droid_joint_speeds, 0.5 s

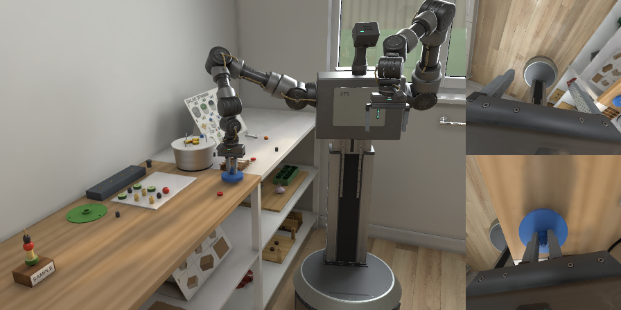R joints -8 118 -27 131 -46 1 -47, 275 -532 44, 0 0 -100, -13 -99 0, 17. L joints 154 -1 -138 105 -26 52 -162, 454 55 300, 0 0 -100, 0 -100 0, 110. Torso joints 726. Base. Camera 1943 -207 743, -92 -18 -34, -17 98 -4

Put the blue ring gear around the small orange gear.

[0.59, 0.44, -0.42, -0.06, 0.02, 0.54, -0.48, 1.00, 0.00, -0.01, 0.00, -0.01, 0.00, 0.00, 0.00, 0.00, 0.001, 0.000, 0.000, 0.000]
